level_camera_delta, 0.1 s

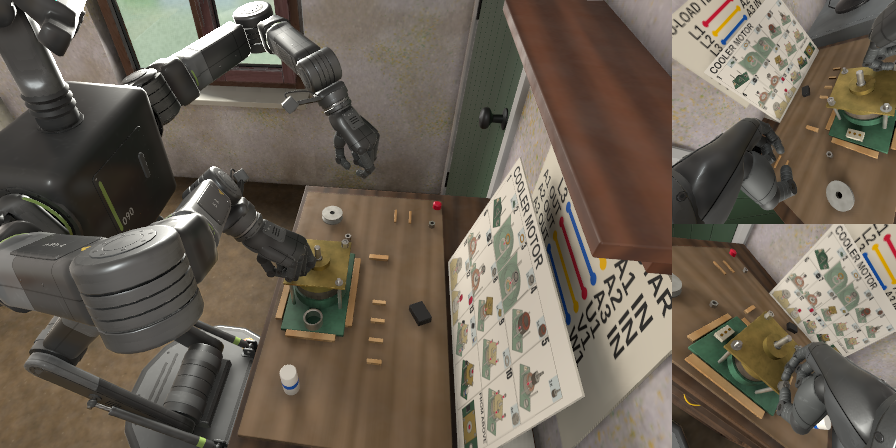R -108 641 509, 0 99 -13, 100 -1 -5, 2, tips 13 35 107, 19 58 109, 7 45 63, -10 43 56, -22 42 51. L 20 580 742, 0 100 0, -73 0 69, 9, tips 17 -30 106, 18 -64 108, 6 -43 74, -10 -40 66, -22 -39 60. Base. Camera 744, -2 70 71, 100 3 0

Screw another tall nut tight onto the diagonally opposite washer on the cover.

R500501498500509500498t509526480i505475479m500500500r500500500l500500500 L500500500500500500501t500500500i500499501m500500499r500500500l501500500 B500500500
